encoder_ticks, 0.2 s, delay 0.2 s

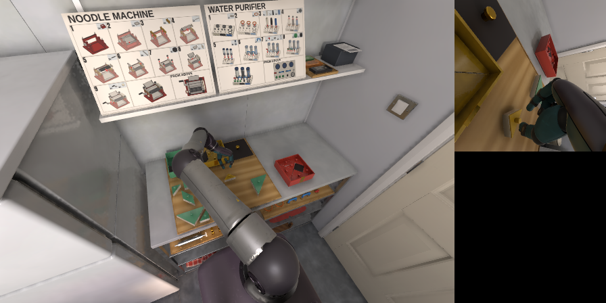R joints -21 86 -48 49 14 84 80, 591 -80 908, -48 4 -88, -8 -100 0, 12, tips 15 28 125, 15 66 126, 6 44 74, -10 40 66, -21 39 60. Torso joints 812. Base. Camera 18 128 1697, 63 -23 -74, -34 -94 0
1812,3022,1497,2603,2203,3002,2953,12,15,28,125,15,66,126,6,44,74,-10,40,66,-21,39,60,812,0,0,2048

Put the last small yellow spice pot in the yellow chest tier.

1864,3064,1521,2549,2220,3107,2973,11,15,28,125,15,66,125,7,44,74,-10,40,66,-21,39,60,812,0,0,2048
